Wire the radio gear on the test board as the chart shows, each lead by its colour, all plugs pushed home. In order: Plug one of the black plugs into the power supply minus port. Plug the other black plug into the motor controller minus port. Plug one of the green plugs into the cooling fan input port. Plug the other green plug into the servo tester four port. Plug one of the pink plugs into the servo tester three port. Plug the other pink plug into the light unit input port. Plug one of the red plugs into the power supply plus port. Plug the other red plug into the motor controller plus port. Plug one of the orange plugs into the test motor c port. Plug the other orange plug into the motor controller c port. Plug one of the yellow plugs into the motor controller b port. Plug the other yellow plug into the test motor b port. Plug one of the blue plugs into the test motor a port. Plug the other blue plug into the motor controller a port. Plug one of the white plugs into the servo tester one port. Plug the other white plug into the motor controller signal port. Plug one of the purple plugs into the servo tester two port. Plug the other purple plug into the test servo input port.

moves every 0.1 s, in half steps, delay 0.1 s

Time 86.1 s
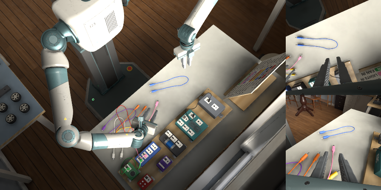C567 R488886387530558576593500463034e391809333 L537848440504600492586501551022e572748511

L541492596513466508500
L530494570511476507500
L516496541
L506496519504494501500
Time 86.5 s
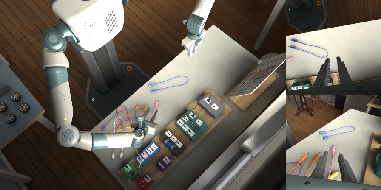C567 R488886387530558576593500463034e391809333 L544847456500600499575501566022e571753531

hold
hold
hold
hold
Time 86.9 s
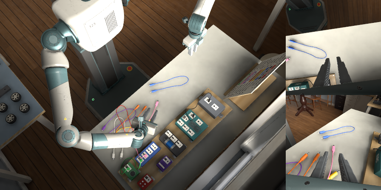C567 R488886387530558576593500464034e391809333 L544847457500600500574500568022e571753533

hold
L496500499
hold
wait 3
R503502516500500500492
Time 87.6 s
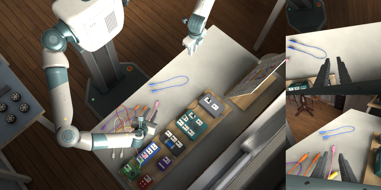C567 R488886387530558576593500464034e391809333 L544847457500600500574500568022e571753533

R511508532
R517514549
R520520559
R520526559498500501500
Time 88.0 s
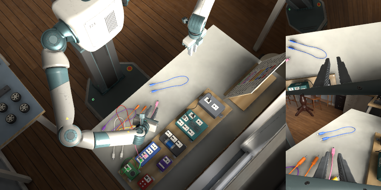C567 R490888392530558576593500464026e393810333 L544847457500600500574500568022e571753533

R515530552
R511528539
R506524523500500500500
R504514511
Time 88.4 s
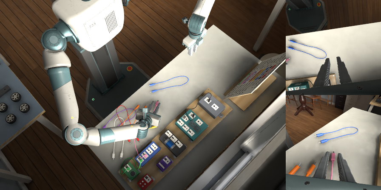C567 R493893400529558576593500464026e398814336 L544847457500600500574500568022e571753533

hold
hold
hold
R496498501500500500474
hold
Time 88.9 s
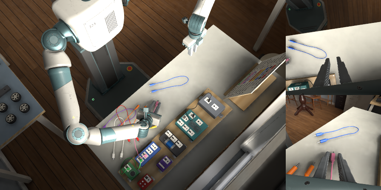C567 R493894401529558576593500464026e399816337 L544847457500600500574500568022e571753533

hold
hold
hold
hold
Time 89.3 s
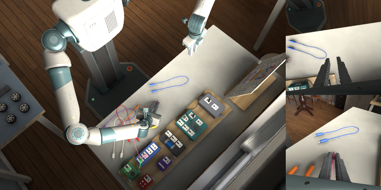C567 R493894401529558576593500464012e399816337 L544847457500600500574500568022e571753533

hold
hold
R497478497496498501500
R494452489491496503500
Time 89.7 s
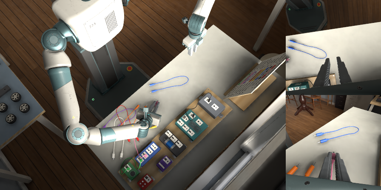C567 R493894401529558576593500464012e399816337 L544847457500600500574500568022e571753533

R485422467477492508500
R470406443468486511500e514368455
R458410413458482514500
R446424390453480516500
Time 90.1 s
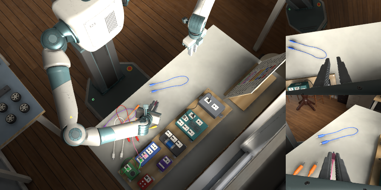C567 R491884396525567570595500467012e399802331 L544847457500600500574500568022e571753533

R439442375450480515500
R436456366449480513500
R441468362449480511500e490402489
R446472358447480512500
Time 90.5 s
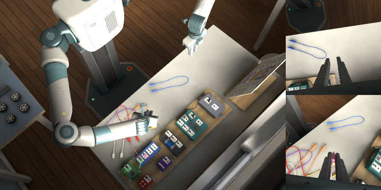C567 R482873377512585551598499478012e398780326 L544847457500600500574500568022e571753533

R453474355444480510500
R463474354444480508500
R474476355443478507500
R484476353442478505500
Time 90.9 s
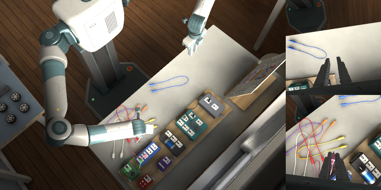C567 R474869353503597523599499490012e396766325 L544847457500600500574500568022e571754533

R497478353440478503500e523454507
R508478354439478501500e526458508
R516480353440478497500e518484504
R521486356439478495500e513508502
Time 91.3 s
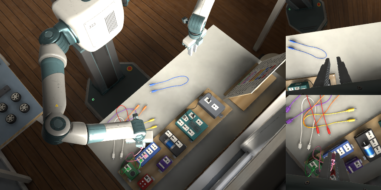C567 R473865328500600490600500503012e398758326 L544847457500600500574500568022e571753533

R525500356441478493500e513526500
R525520363442478492500e512554498
R522548385451482493500e509580497
R515570413462486494500
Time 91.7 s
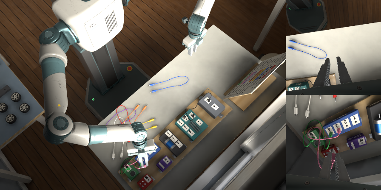C567 R477865304507591458599500515012e399760326 L544847457500600500574500568022e571753533

R507572447475492496500
R503560472
R499538490493498498500
R497518499497498499500
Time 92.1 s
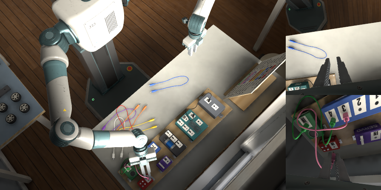C567 R480876292512582444598500521012e401773326 L544847457500600500574500568022e571753533

hold
R498500501
hold
hold
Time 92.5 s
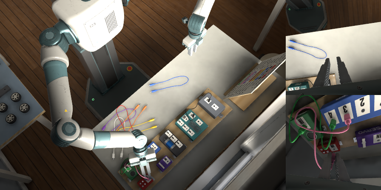C567 R480878292513581443598500522012e401775326 L544847457500600500574500568022e571753533

hold
hold
hold
R498500501
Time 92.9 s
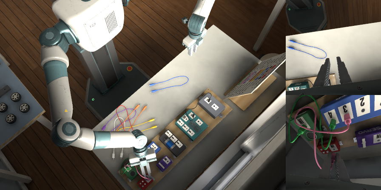C567 R480878291512582443598500522012e401775326 L544847457500600500574500568022e571753533

R499506503
R499510503
R499512503
R498512501
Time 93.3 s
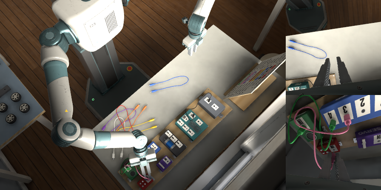C567 R480879292512582443598500522012e401775327 L544847457500600500574500568022e571753533

R498512501
R498512501
R498512501
R498516501
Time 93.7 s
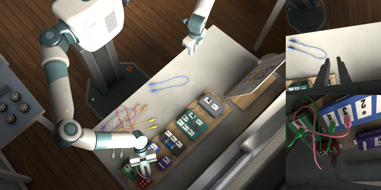C567 R480881292512582443598500522012e402777327 L544847457500600500574500568022e571753533

R498518501
R498522501
R498524501
R498528501
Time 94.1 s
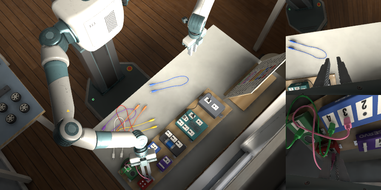C567 R480882292512581442598501522012e403778327 L544847457500600500574500568022e571753532

R498526501
R498528501
R499500498500500500500
R500500500503500501500
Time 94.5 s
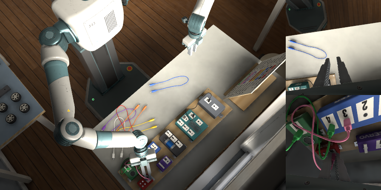C567 R480883292512580442598500521012e403779327 L544847457500600500574500568022e571753532

hold
hold
R500502500501498497500
hold
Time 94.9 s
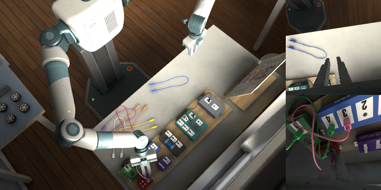C567 R480883292511581442598501521012e403779327 L544847457500600500574500568022e571753532

hold
hold
R500502500502500499500
hold
hold
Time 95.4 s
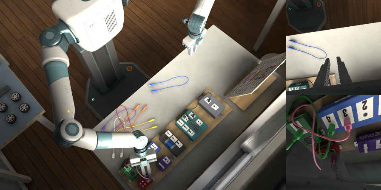C567 R480883292512581443598501521012e403779327 L544847457500600500574500568022e571753533

hold
R498498501500500500500
hold
hold
hold
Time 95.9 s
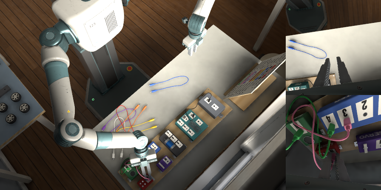C567 R480883292512581443598501521012e403778327 L544847457500600500574500568022e571753533

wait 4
R498498501500500500510
hold
hold
hold
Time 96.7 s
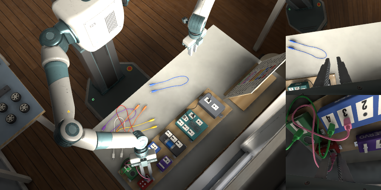C567 R480883292512581443598501521022e403778327 L544847457500600500574500568022e571753533

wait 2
R497486509 L487502492503510501512
R494470519501500497500 L474504479506524504500
R491440535 L456510462508542506500
R482418548502500499500 L442512448513556508500
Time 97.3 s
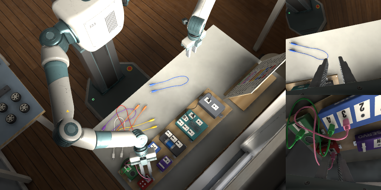C567 R479881294512581443598500521022e402777327 L542848455499600502579500561034e572753530

R454406558507502502500 L431516439515566508500
R421410558514506504500 L428516436517570507500e496494339
R390424554523508505500 L423516435519572506500e485494330
R371438550527510506500 L423516435520572504500e473498327
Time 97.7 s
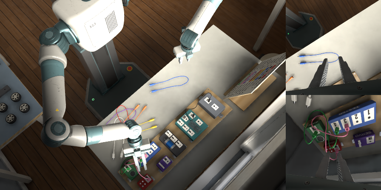C567 R471866303511584447598500520022e393768325 L531851444497599513596499527034e573752507

R361450545529512505500 L423518435520574502500e460504326
R356458542531514504500 L426518436519574500500
R354464543531514504500e364474516 L428516436518572498500
R354468543531514504500 L426518436518572496500
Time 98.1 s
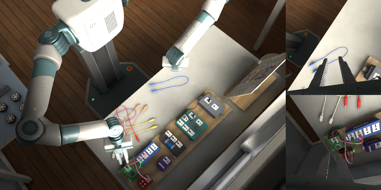C567 R448857310506592461599499513022e371760325 L519854433505597525599499483034e567751478

R354472543533514504500 L426518438516572492500
R354474543533514504500 L426518438516572490500
R354476543533512504500 L428518438515572489500
R355476545532512502500 L428516436514572487500e388514369
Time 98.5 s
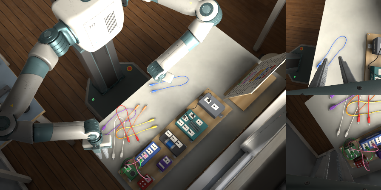C567 R424853316502597478600499505022e345758330 L506857422520593530583500444034e554754451

R363478544530512502500 L428518438512572485500e384512381
R374482540528512501500 L428518438512574485500e376512390
R401486533523510501500 L428518438509574484500
R430490524517506501500 L430518435507574483500
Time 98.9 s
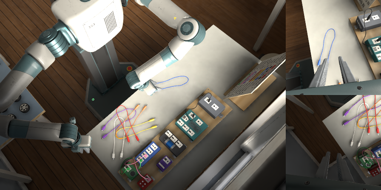C567 R401849323501600494600499498022e321763341 L494861411540588524551500414034e534756430

R461494515 L428518436504574482500e380532426
L430518435504572480500e395544440
L428518438502574480500e406556452
L428516436499574479500e413556460
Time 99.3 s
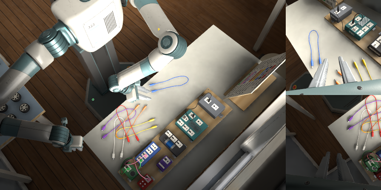C567 R394849325501600500600499496022e313767347 L481864399556582506510501401034e514761416

Re505498496 L426518436496574480500e420558468
L426516436494574481500e428552476
L426518436492574482500e446562484
L428520436490574482500e465582495
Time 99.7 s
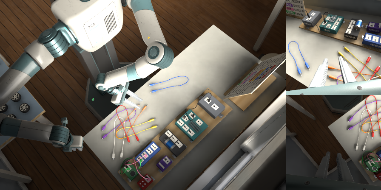C567 R394849325501600500600499496022e313766347 L469867388562575479467501406034e500770410

L430524435488574483500e484588503
L429526433486574484500e490584508
L430534431485572486500e497570509
L432540430484572489500e502562512
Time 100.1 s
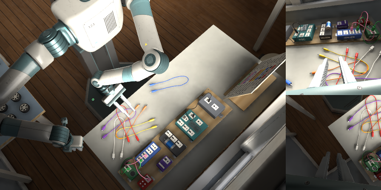C567 R394849325501600500600499496022e313766347 L457872376554567449430501428034e495784410

R499498503 L440550429484566491500e515566518
L453558436485558492500e525572525
L470558449488542496500e529576530
L486550465493526498500e527570531
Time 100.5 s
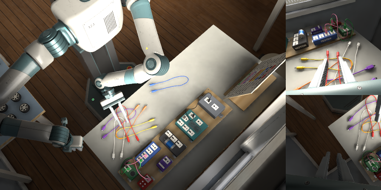C567 R394849325501600500600499496022e313766347 L447880364534559427409501458034e496795413

L496534482e520548523
hold
hold
hold
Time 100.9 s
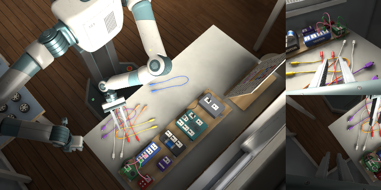C567 R394849325501600500600499496022e313766347 L445886360529557423406501465034e499804416

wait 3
R501496504 L503498503
R504496505
L503498503
hold
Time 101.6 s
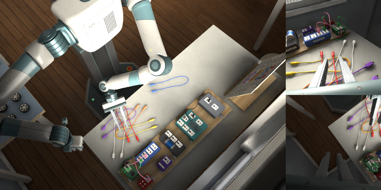C567 R394849325501600500600499496022e313766347 L446886360529557423406500465034e499804417

hold
hold
L504500488500502500492e511514509
L512506473e521528518
L519514456498502501500e529546530
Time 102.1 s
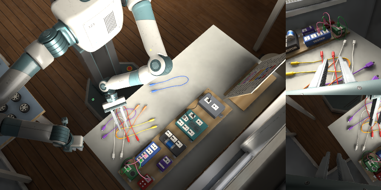C567 R394848325501600500600499496022e313766346 L446886360528557423406500466032e500805417

L523520448498502501500e527556535
L521526449e521560537
L518528454498504501500e514556535
L514526468e508548529
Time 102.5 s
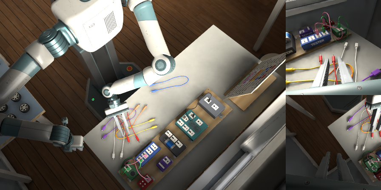C567 R395848325501600500600499496022e313766347 L449889351528557423406500466026e504813422

L508522480e504538524
L504514492e501526515
hold
hold
